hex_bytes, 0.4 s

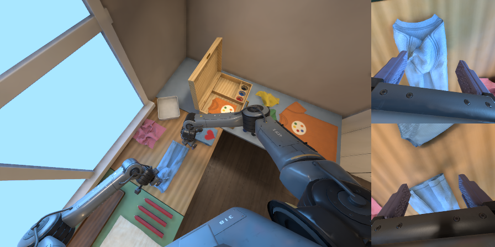R 20 854 223, 0 100 0, 70 0 -72, 94. L -194 844 6, -1 100 0, -70 -1 72, 94. Base. Head -25 67. Camera 951, 0 92 40, 100 0 0

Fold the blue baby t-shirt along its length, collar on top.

800800800800800800011800800800800800800003864AF253F800800
